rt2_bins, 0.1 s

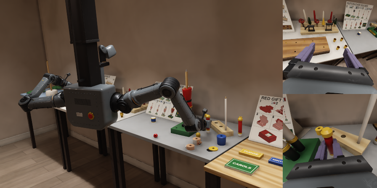R 386 -653 869, 96 0 -27, 0 -100 0, 22. L 384 452 1046, 69 -55 -48, -62 -78 0, 94. Base. Camera -1369 -1187 1532, 84 49 -23, 49 -87 -7

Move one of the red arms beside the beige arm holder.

0 128 128 126 128 128 128 253 128 128 128 128 128 128 0 128 128 128
